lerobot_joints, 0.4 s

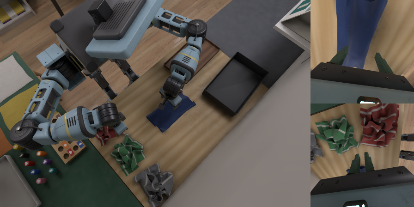R joints 146 53 -96 116 -73 95 -24, 452 -238 149, 0 -1 -100, -100 3 0, 15. L joints 131 19 -93 93 98 -89 -19, 516 44 71, -1 -1 -100, -100 4 1, 80. Torso joints 307. Base. Camera 701 -241 1004, -23 23 -94, 70 71 0
{"right_j1.pos": 145.6, "right_j2.pos": 52.5, "right_j3.pos": -95.7, "right_j4.pos": 116.3, "right_j5.pos": -73.1, "right_j6.pos": 95.1, "right_j7.pos": -24.4, "right_grip.pos": 13, "left_j1.pos": 130.7, "left_j2.pos": 18.9, "left_j3.pos": -92.9, "left_j4.pos": 92.6, "left_j5.pos": 97.7, "left_j6.pos": -88.9, "left_j7.pos": -18.8, "left_grip.pos": 73, "t1.pos": 307.1, "forward.pos": 0.0, "left.pos": 0.0, "turn_left.pos": 0.0}

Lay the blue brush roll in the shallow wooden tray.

{"right_j1.pos": 145.6, "right_j2.pos": 52.5, "right_j3.pos": -95.6, "right_j4.pos": 116.2, "right_j5.pos": -73.0, "right_j6.pos": 95.2, "right_j7.pos": -24.4, "right_grip.pos": 13, "left_j1.pos": 128.5, "left_j2.pos": 18.2, "left_j3.pos": -95.7, "left_j4.pos": 92.1, "left_j5.pos": 95.4, "left_j6.pos": -85.4, "left_j7.pos": -18.8, "left_grip.pos": 73, "t1.pos": 306.4, "forward.pos": 0.0, "left.pos": 0.0, "turn_left.pos": 0.0}
